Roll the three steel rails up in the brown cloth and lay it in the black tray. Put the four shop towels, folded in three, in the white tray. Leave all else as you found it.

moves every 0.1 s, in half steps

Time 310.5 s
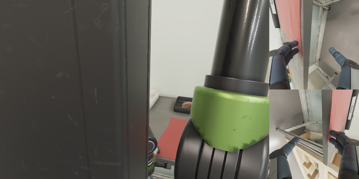C521 R574646401527563573521422559083t500449645i512550647m488550647e530546310 L519646426526564572479577440084t500550646i512449647m488449647e438552373

R497506493 L497502491
Ri500493500 L495502489i500504500m500504500
L496502488
L495502487i500505500
R497506493 L495502487m500504500
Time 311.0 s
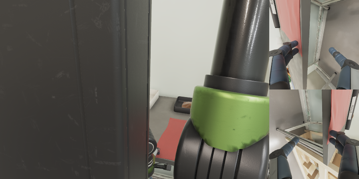C521 R574646400527563573521422559083t500449645i512549647m488550647e530546309 L519646424526564572479577440084t500550646i512449647m488449647e437552373

Rm500491499 L495502487
R497506493 L495502487i500505500m500504500
Rm500492500 L495502487m500504500
R498506496 L495502487m500504500
Rm500495501 L495502487
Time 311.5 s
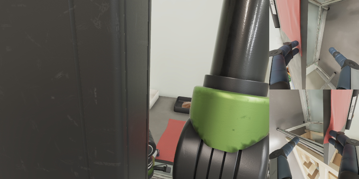C521 R574646399527563573522422559081t500449645i512548646m488547646e529546309 L518646422526564572479577440083t500550646i512450647m488450647e436552373

R499506497i500495501 L494502488
Rm500496501 L494502488
R499504497i500496501 L495502489
Rm500496501
R500504500i500496500m500497501 Li500505500
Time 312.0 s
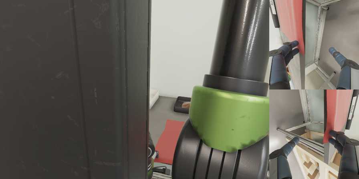C521 R573647399527563573522422559081t500449645i512548647m488547647e529546309 L517646420526564572479577440083t500550646i512450647m488451646e435552373

hold
Ri500497500m500498500
Ri500498500m500498500 L499502502i500503500
Rm500499500
Rt500502500m500498500 Lt500499500i500504500m500503500
R501500503496498502500t500503500i500497500 L499500502i500502500
R501498503t500501500i500499500m500499500 L499498502499500502500t500498500i500504500m500503500
